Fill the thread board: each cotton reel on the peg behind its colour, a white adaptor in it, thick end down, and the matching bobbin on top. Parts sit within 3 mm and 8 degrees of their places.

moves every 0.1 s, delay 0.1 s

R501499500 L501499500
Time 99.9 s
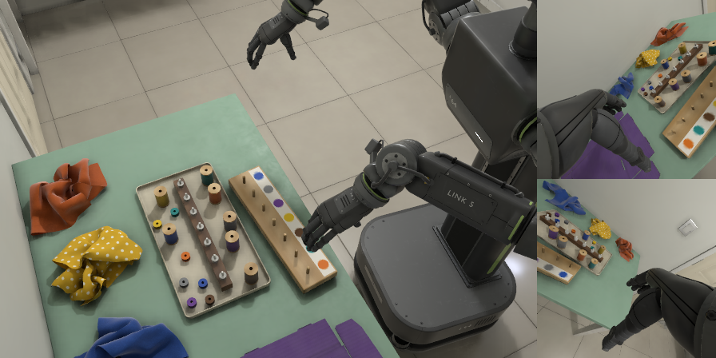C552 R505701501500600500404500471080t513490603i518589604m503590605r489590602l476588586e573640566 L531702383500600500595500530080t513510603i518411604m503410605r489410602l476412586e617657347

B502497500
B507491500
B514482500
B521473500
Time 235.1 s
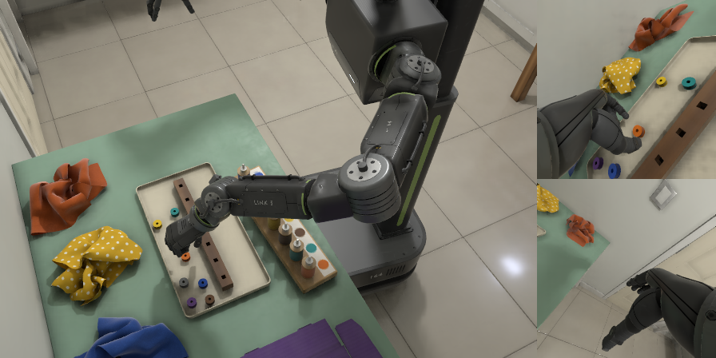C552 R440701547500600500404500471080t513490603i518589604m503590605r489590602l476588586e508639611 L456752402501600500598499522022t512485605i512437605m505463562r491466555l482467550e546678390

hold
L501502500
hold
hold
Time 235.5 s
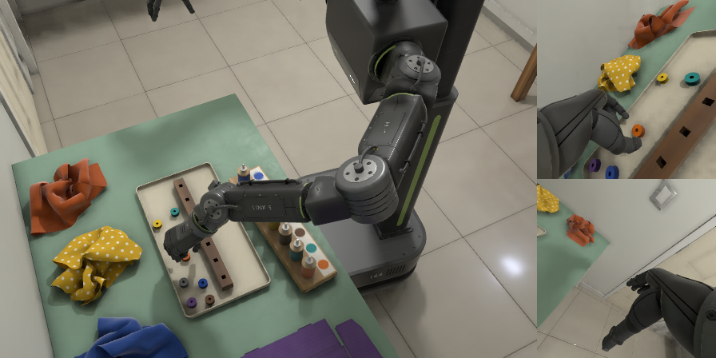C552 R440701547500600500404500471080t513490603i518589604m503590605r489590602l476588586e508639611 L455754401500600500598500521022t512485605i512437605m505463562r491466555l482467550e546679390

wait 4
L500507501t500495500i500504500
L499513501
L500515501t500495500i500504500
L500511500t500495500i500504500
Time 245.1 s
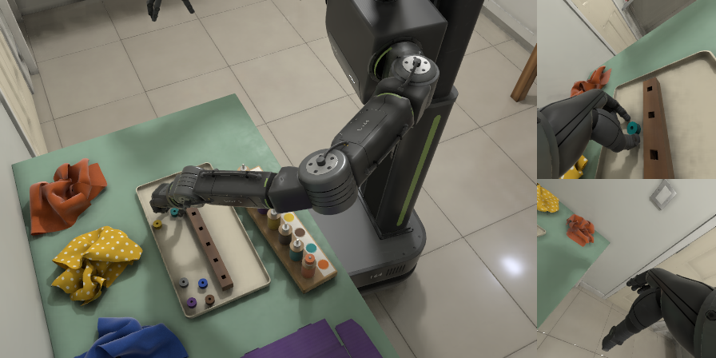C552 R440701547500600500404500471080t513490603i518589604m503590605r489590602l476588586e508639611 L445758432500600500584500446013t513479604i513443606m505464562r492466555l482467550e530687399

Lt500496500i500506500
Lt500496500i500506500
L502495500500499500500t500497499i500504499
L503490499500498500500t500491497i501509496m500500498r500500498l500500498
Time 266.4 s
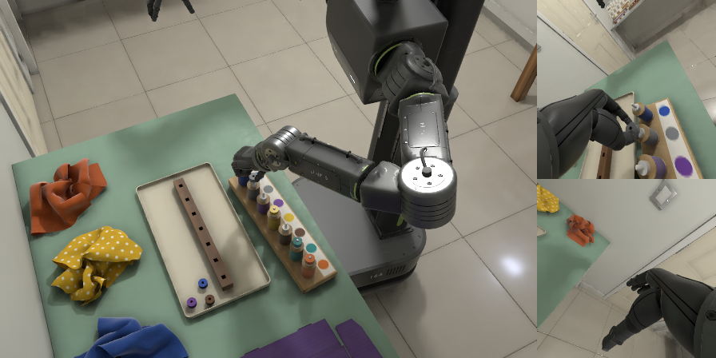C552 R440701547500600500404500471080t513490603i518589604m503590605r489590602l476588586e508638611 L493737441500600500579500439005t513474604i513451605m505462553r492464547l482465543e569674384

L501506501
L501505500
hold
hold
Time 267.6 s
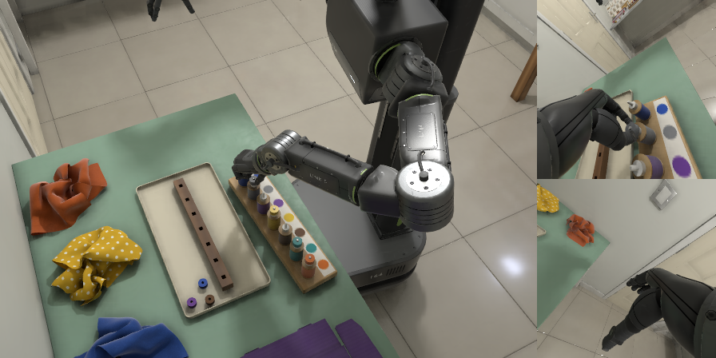C552 R440701547500600500404500471080t513490603i518589604m503590605r489590602l476588586e508638611 L493739441500600500579500439005t513474604i513451605m505462553r492464547l482465543e569676384

hold
L501499500500499500500t500493498i501507498
L501500500500497500500t499500500i500501500
Lt500501500i500499500
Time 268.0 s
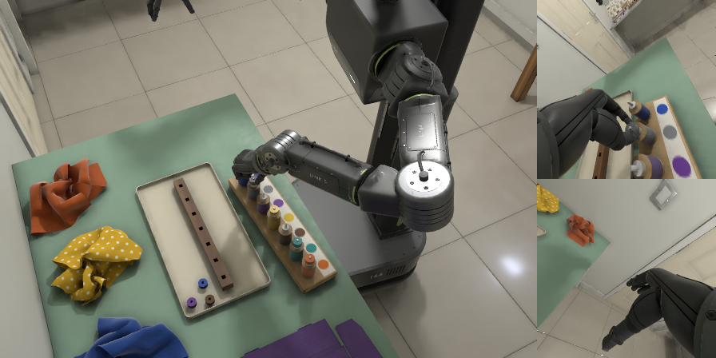C552 R440701547500600500404500471080t513490603i518589604m503590605r489590602l476588586e508638611 L493739441500600500580500439005t513475604i513451605m505462553r492464547l482465543e569676384

L501500500500497500500t501501500i500499500
L501499500500497500500t501501500i500498500
L501498500500496500500t500502500i499498500
L501493501t500509500i500489499m500501503r500501503l500501503
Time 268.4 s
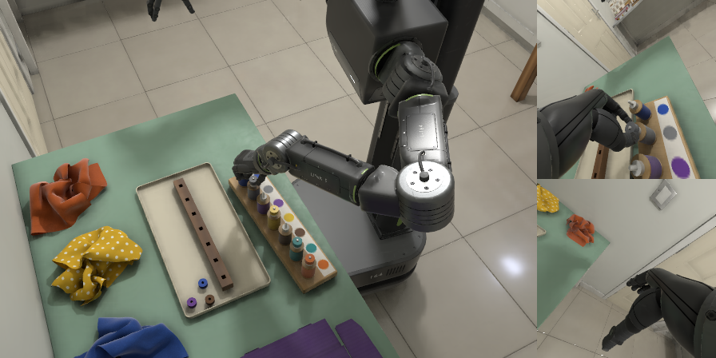C552 R440701547500600500404500471080t513490603i518589604m503590605r489590602l476588586e508638611 L493739441500600500582500443009t513477604i513448606m505462553r492464547l482465543e569676384

L500487499t500510500i500488499m500502504
L495485489500497500500t500507500i500491500m500501506r500502506l500502505
L489488477500494500500t500501500m500500505r500500503
L482496461500492500500m500499505r500499503l500500502
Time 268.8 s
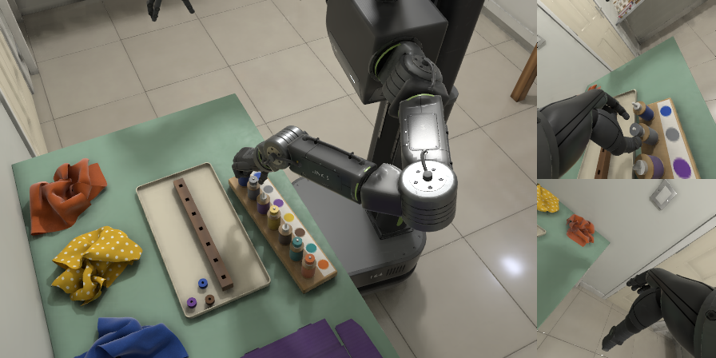C552 R440701547500600500404500471080t513490603i518589604m503590605r489590602l476588586e508638611 L491735438500600500585500447023t513486604i513437605m505464559r492465552l482467547e570676384

L477503450500491500500r500500502l501500501
L474509443499491501500m500500502l501500501
L473513441499491501500
L473516440499491501500r500500501l500500501
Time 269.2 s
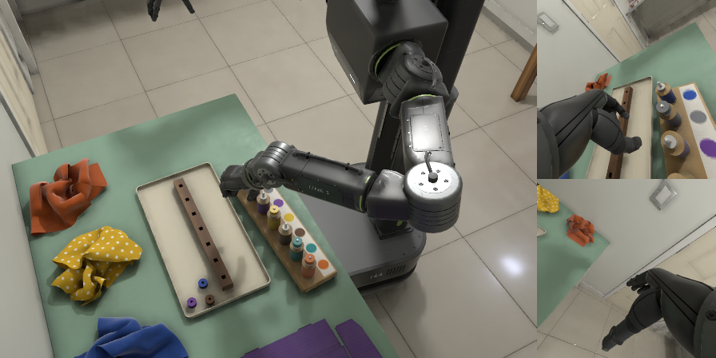C552 R440701547500600500404500471080t513490603i518589604m503590605r489590602l476588586e508638611 L484736423500600501589500454022t513484604i513437605m505463562r492465554l482467549e571677383

L473518440499490500500r500500501l500500501
L473520441499490500500l500500501e479502503
L474521443499490500500r500501501
L476520447499490501500
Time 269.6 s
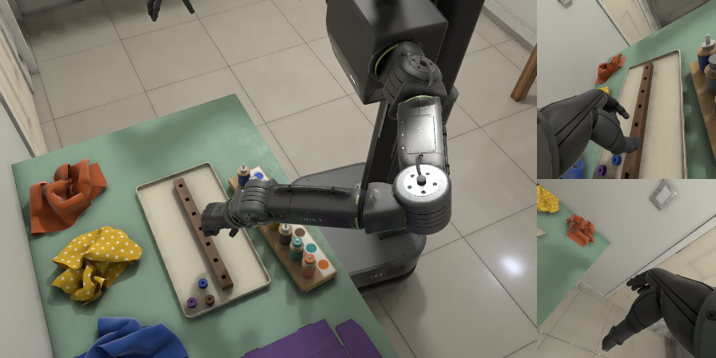C552 R440701547500600500404500471080t513490603i518589604m503590605r489590602l476588586e508639611 L473744400501600501594500466022t513484604i513437605m505464562r492465555l482467550e565678384

L480520454499491501500
L484520464499491501500
L489519475499492501500
L494515486
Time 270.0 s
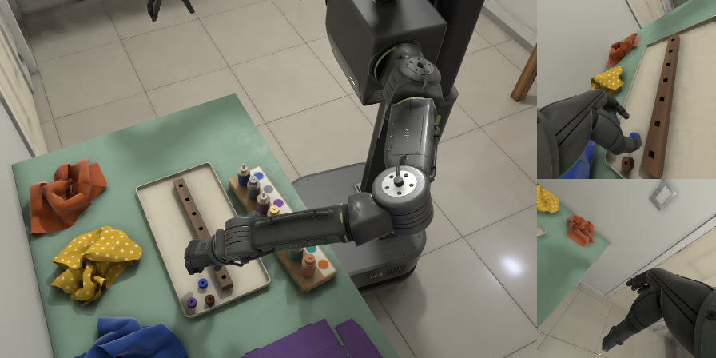C552 R440701547500600500404500471080t513490603i518589604m503590605r489590602l476588586e508639611 L468750387500600501597500475022t513484604i513437605m505464562r492466555l482467550e559682385

L497510494
L499505499
hold
L501500501
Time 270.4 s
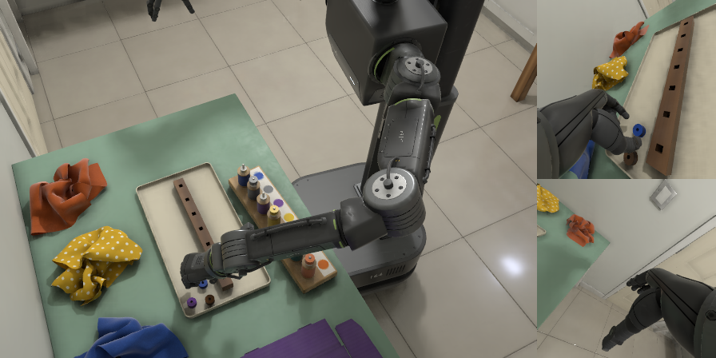C552 R440701547500600500404500471080t513490603i518589604m503590605r489590602l476588586e508639611 L466754384500600500598500478022t513484604i513437605m505464562r492466555l482467550e557683385

hold
hold
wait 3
L500506501t499496500i500505500
L500512501
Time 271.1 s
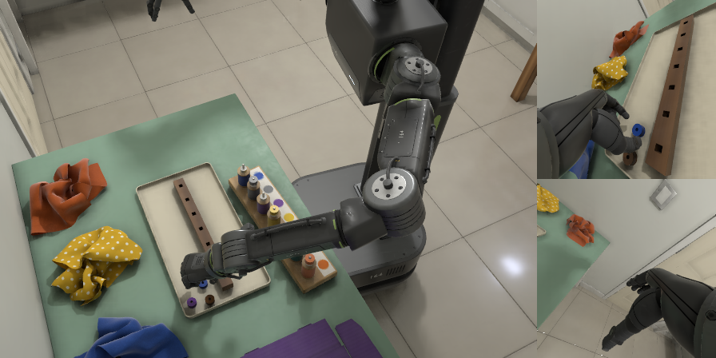C552 R440701547500600500404500471080t513490603i518589604m503590605r489590602l476588586e508639611 L466754384500600500597500478021t513484604i513437605m505464562r492466555l482467550e557683385

L500514501t500496500i500505500
L500512501t500496500i500506500
Li500506500
Lt500497500i500506500
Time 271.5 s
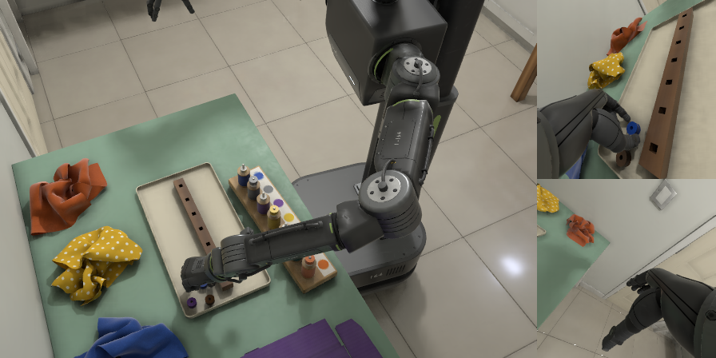C552 R440701547500600500404500471080t513490603i518589604m503590605r489590602l476588586e508639611 L466758385500600500597500478012t513479604i513444606m505464562r492466555l482467550e556685386

L501500501t500497500i500506500
L501499501t500496500i501506500
L502495501t500499500i500503499
L502490503t500494498i501507497m500500499r500500499
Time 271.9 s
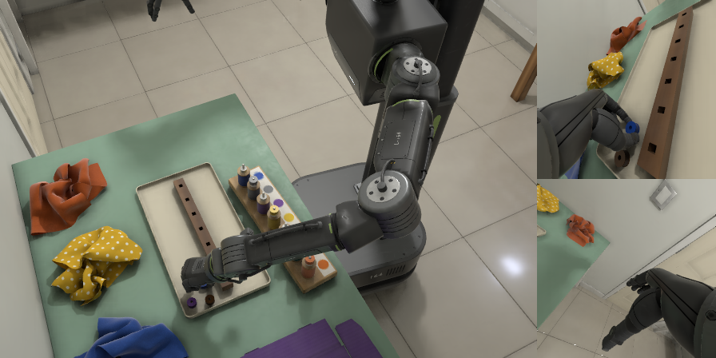C552 R440701547500600500404500471080t513490603i518589604m503590605r489590602l476588586e508639611 L466758385500600500597500478009t513478605i513448606m505464562r492466555l482467550e556685386

L504483510t501488496i502512495m500500497r500500497l500500498e504488498
L506477519t502484496i503514495l501500498
L510472531i502513495m500500497
L514471542i502514495m500500497r500500498l501500498
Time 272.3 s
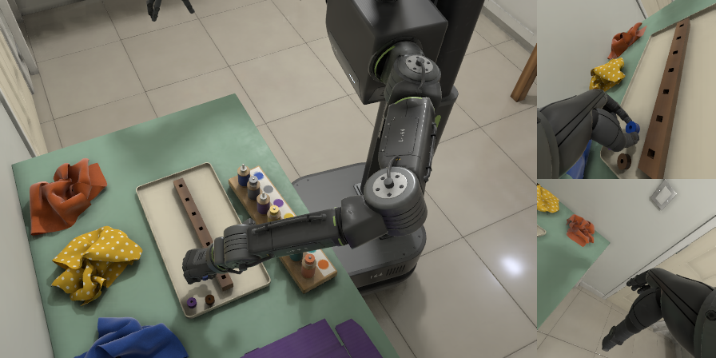C552 R440701547500600500404500471080t513490603i518589604m503590605r489590602l476588586e508638611 L468752390500600500598500478007t513476604i514449605m505463559r492466553l483467548e559680385

L517471551t501486496r500500498e517489497
L519472556m500500497r500500498l500500498e514492498
L519473559
L520474561m500500498r500500498l500500498
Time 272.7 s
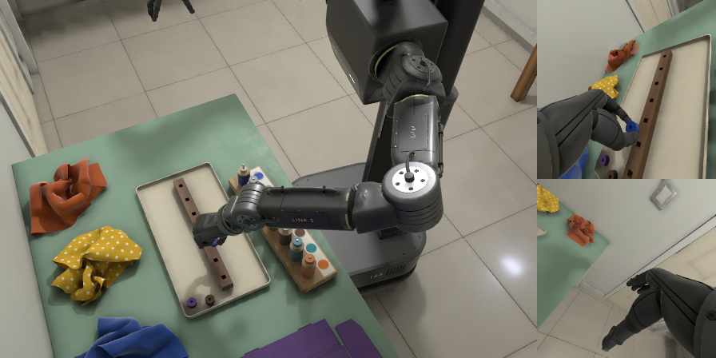C552 R440701547500600500404500471080t513490603i518589604m503590605r489590602l476588586e508639611 L473742408499600500598501478007t513476604i513449605m505463556r492466551l482467546e565677384

L520476562m500500498r500500498
L520478562
L521480562
L520482562m500499498r500499499l500499499
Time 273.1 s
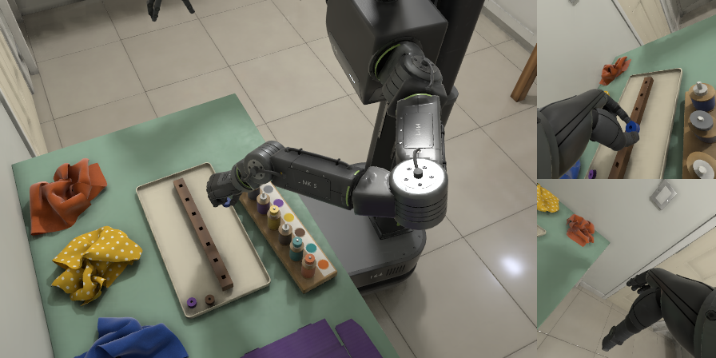C552 R440701547500600500404500471080t513490603i518589604m503590605r489590602l476588586e508639611 L481734431499600500598500478007t513476604i513449605m506463554r492466549l482467545e565674384

L519486558e478488506
L517490552
L514496541
L511501531r499499499l500499499
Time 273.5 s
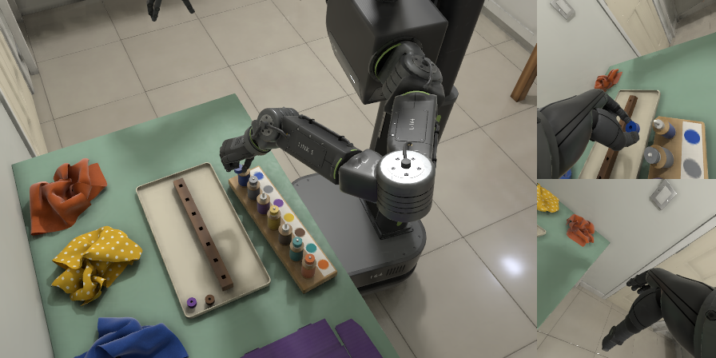C552 R440701547500600500404500471080t513490603i518589604m503590605r489590602l476588586e508638611 L485731447499600500598500478008t513476604i513449605m506462552r492466548l482466544e558671386

L507505518
L504506509
hold
hold
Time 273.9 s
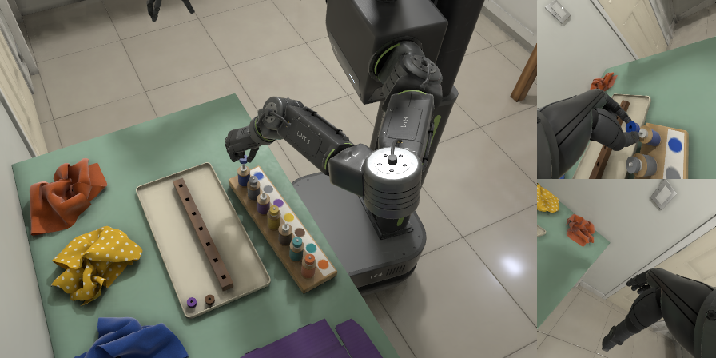C552 R440701547500600500404500471080t513490603i518589604m503590605r489590602l476588586e508638611 L487733452500600500598500478008t513476604i513449605m506462552r491465547l482465543e554671387

hold
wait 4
L500501499
L500503499
L500505499
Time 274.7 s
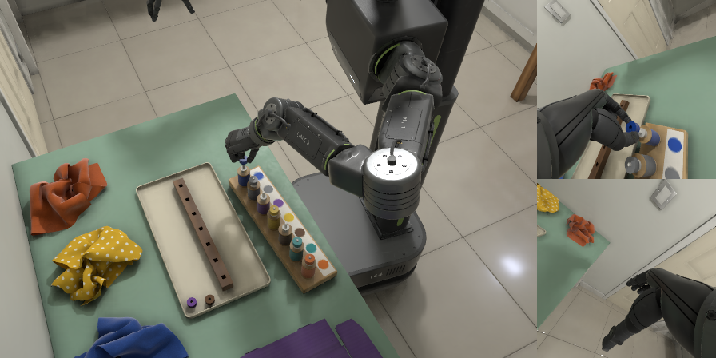C552 R440701547500600500404500471080t513490603i518589604m503590605r489590602l476588586e508638611 L487733451500600500597500478008t513476604i513449605m506462552r491465547l482465543e554672387

L500506500
L501507500
L501507500
L501507500
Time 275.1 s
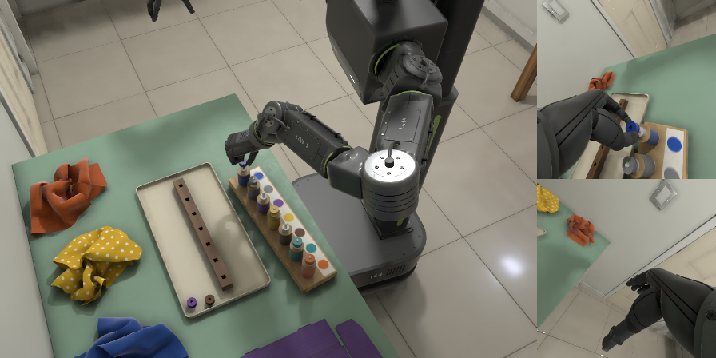C552 R440701547500600500404500471080t513490603i518589604m503590605r489590602l476588586e508638611 L487736451500600500597500478008t513476604i513449605m506462552r491465547l482465543e554673387

L501507500
L501506500
L501507500
L501505500
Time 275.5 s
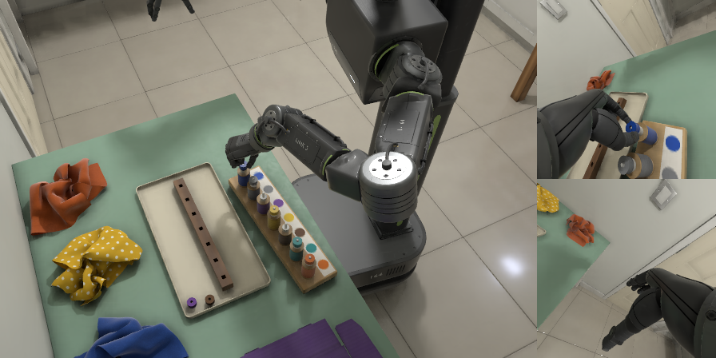C552 R440701547500600500404500471080t513490603i518589604m503590605r489590602l476588586e508638611 L487738451500600500597500478008t513476604i513449605m506462552r491465547l482465543e553674387

L501503500
hold
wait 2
L501500500500498500500t500493498i501507498
L501500500500497500500t500501500i500501500
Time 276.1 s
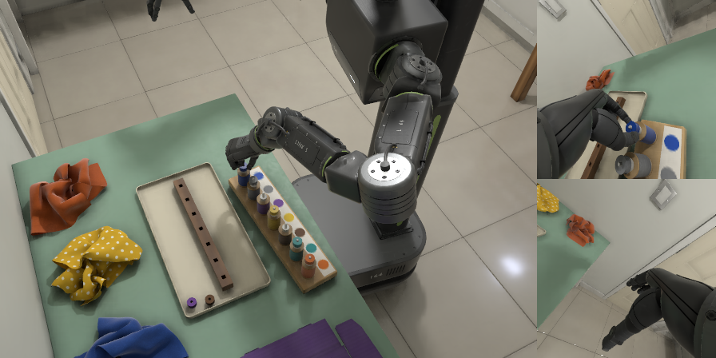C552 R440701547500600500404500471080t513490603i518589604m503590605r489590602l476588586e508638611 L487739451500600500598500478008t513476604i513449605m506462552r491465547l482465543e553675387

L501500501500497500500i500499500
L501500501500497500500t500501500i500498500
L501500500500497500500t500502500i500498500
L501498500500496500500t500503500i500497500
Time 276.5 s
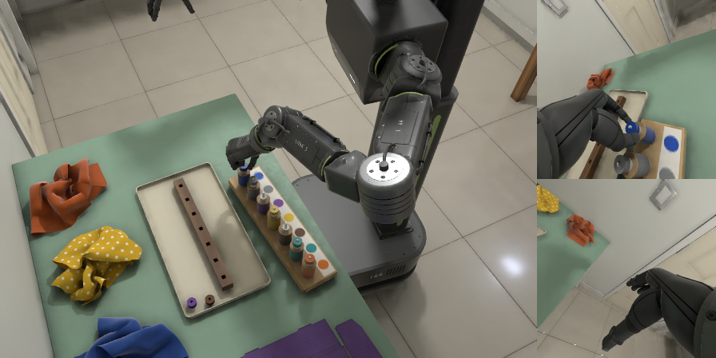C552 R440701547500600500404500471080t513490603i518589604m503590605r489590602l476588586e508638611 L487739451500600500598500481011t513478604i513447605m506462552r491465547l482465543e552675387

L501493500t500508500i500490500m500501504r500501503l500500501
L500487499500498500500t500506500l500502505
L499482491500495500500t500503500m500500505r500502504l500501504
L497481480500491500500m500500505r500501505l500501502e512490498
